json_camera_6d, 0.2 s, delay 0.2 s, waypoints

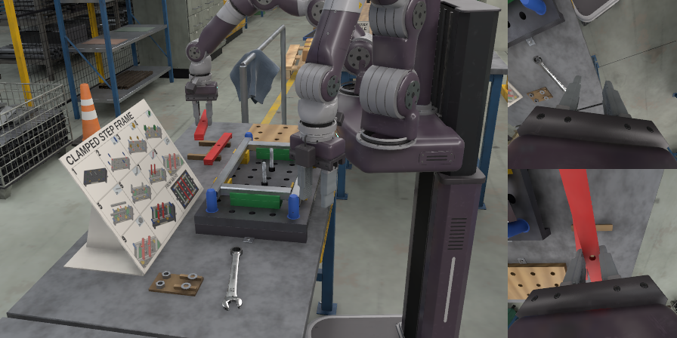R -159 -152 1697, 3 91 41, -100 1 5, 28. L 121 52 1034, 4 91 41, 73 25 -63, 41. Base. Camera 643, -3 -91 -40
{"right": {"position": [-0.159, -0.152, 1.697], "rotation": [-0.044, 0.410, -0.911, -0.999, 0.009, 0.052], "gripper": 0.028}, "left": {"position": [0.121, 0.052, 1.034], "rotation": [0.680, -0.325, 0.657, 0.732, 0.254, -0.632], "gripper": 0.041}, "base": [0.000, 0.000, 0.000]}

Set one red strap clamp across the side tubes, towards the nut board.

{"right": {"position": [-0.119, -0.134, 1.625], "rotation": [0.257, 0.384, -0.887, -0.966, 0.132, -0.223], "gripper": 0.018}, "left": {"position": [0.121, 0.052, 1.034], "rotation": [0.684, -0.325, 0.653, 0.728, 0.257, -0.635], "gripper": 0.041}, "base": [0.000, 0.000, 0.000]}
